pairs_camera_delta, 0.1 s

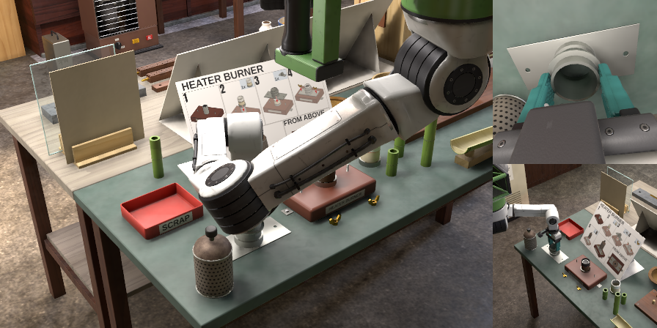R 4 124 1452, 3 86 51, 80 -33 50, 59. Base. Camera 911, -3 -86 -51

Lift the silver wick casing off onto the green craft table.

position x=+0 y=+1 z=+0 rotation rx=-0.1 ry=-0.1 rz=+0.1 grip=+15 | base forward=+0 left=+0 turn_left=+0.0
